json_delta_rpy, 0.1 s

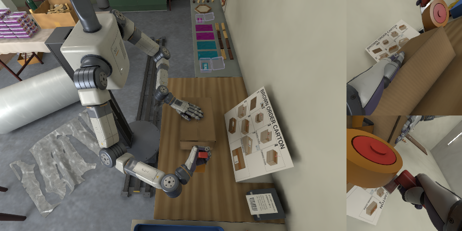R 567 -448 1042, 99 13 -2, -13 99 9, 0, tips 41 72 96, 19 30 81, 6 29 78, -8 25 76, -18 27 78. L 463 -149 858, 38 -20 -90, -81 40 -43, 30, tips 56 -103 74, 27 -144 97, 4 -154 102, -18 -145 97, -40 -123 85. Base. Camera 428 -713 1719, -5 56 -82, 100 2 -5

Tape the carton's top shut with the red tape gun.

{"right": {"position": {"x": 0.8, "y": 2.9, "z": 0.0}}, "left": {"grip": 0.16, "index": {"index_x": -0.1, "index_y": -0.8, "index_z": -0.9}}}
